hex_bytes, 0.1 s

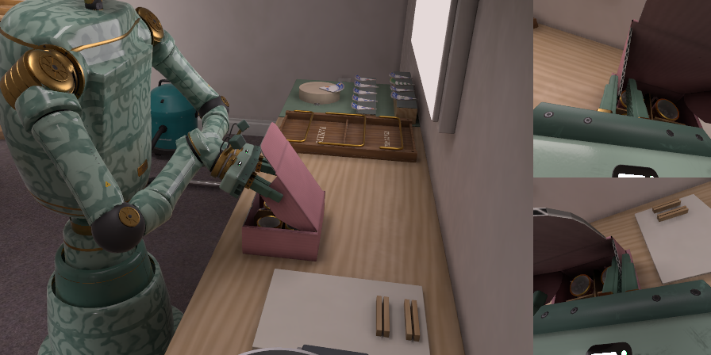R 26 566 1020, 87 44 -20, -25 4 -97, 2. L 50 590 1190, 97 24 -10, -10 -3 -99, 14. Base. Camera 726, 0 46 89, 100 0 0

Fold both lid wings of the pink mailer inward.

7B98047E9813899808FFF79B7F97E47F98E97E8DFE800800800
